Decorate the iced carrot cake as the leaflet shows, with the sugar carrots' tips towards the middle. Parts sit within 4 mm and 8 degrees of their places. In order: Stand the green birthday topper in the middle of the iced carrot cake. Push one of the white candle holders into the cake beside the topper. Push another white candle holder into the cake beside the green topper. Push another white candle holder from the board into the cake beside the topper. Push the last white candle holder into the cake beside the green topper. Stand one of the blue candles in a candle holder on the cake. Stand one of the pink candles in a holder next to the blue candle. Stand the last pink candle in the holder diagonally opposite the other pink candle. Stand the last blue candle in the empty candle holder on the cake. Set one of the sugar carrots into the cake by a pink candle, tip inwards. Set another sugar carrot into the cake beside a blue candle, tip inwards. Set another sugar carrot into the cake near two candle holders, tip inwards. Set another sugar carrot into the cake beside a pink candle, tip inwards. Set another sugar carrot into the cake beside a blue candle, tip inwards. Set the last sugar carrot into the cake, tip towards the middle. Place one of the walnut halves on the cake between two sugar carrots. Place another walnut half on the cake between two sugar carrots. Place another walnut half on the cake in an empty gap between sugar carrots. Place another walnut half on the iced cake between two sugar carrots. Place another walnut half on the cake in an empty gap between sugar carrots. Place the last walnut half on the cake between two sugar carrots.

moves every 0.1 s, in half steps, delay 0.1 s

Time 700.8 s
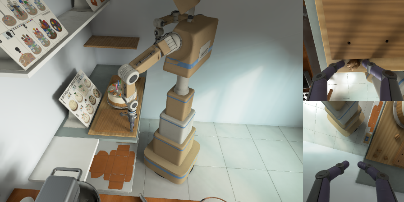C539 R518698662499600500402499482019t500482646i500517646e557616694 L471760494499600500506500600041t500529646i500471646e472636477

hold
hold
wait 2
Lt500498500i500502500
Lt500495500i500505500
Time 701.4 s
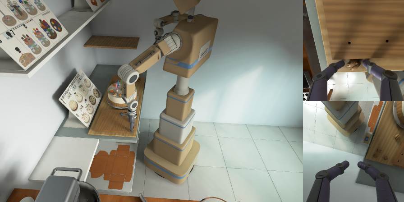C539 R518698662499600500402499482019t500482646i500517646e557616694 L471760494500600500506500600042t500529646i500471647e472636477

Li500505500
Lt500495500i500505500
L503498503t500495500i500505500
Lt500495500i500505500
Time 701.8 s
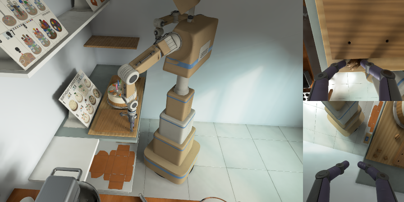C539 R518698662499600500402499482019t500482646i500517646e557616694 L471760494500600500506500600032t500524646i500475647e472636477

Lt500495500i500505500
Lt500495500i500506500
Lt500499500i500503500
Lt500498499i500506498
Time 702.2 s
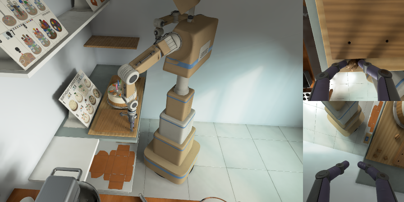C539 R518698662499600500402499482019t500482646i500517646e557616694 L471760494499600499506501600025t500519646i500477647e472636477

hold
Lt500496499i500508498
Li500504499
hold
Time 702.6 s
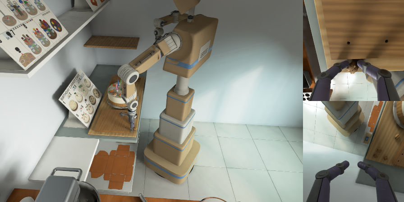C539 R518698662499600500402499482019t500482646i500517646e557616694 L471760495500600500506500600016t500516645i500483646e472636477

Lt500498500i500502500
Lt500500501i500499501
Lt500497501i500502501
Lt500496501i500503501
